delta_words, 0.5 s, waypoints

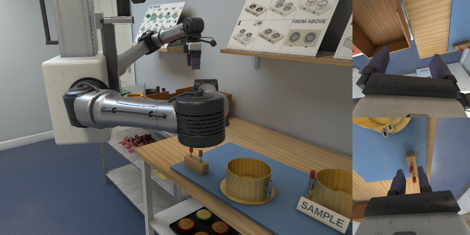R 90 385 861, 0 100 0, -78 0 -63, 30. L 76 198 1298, 0 100 0, 14 0 -99, 94. Base. Camera 531, -1 33 94, 100 2 0

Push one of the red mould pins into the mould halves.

R left 12 away 20 ccw 1 L down 1 B500500500
